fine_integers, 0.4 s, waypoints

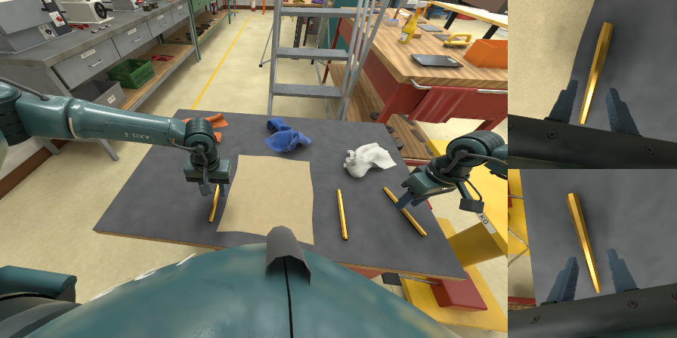R 432 -381 843, 0 1 -100, -35 94 1, 40. L 406 165 840, 1 1 -100, -6 100 1, 40. Base. Head 7 49. Camera 107 10 1305, 65 8 -75, 13 -99 0
43234,-38141,84319,-5578,30895,146,3978,40595,16485,83957,-1009,31331,117,3978,0,0,0,1256,8540

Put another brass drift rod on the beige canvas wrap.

43168,-38631,81466,-5563,30884,141,3978,40583,16579,81195,-1011,31328,120,3978,-22,-6,0,1256,8540
